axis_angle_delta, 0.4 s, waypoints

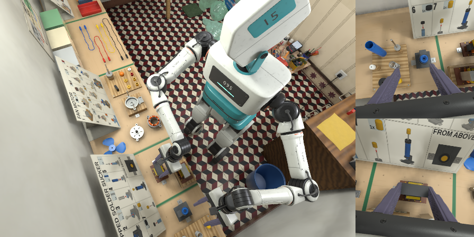R 566 27 891, 42 -12 -90, -26 -97 1, 65. L 553 308 970, 42 -10 -90, -24 -97 0, 76. Camera 647 179 1887, -31 -27 -91, -74 67 6

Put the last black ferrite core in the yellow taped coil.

right position: 0.0 0.0 -0.8; rotation: 0.57 -0.30 0.77 0.2; gripper: 5.4
left position: 0.0 0.0 0.0
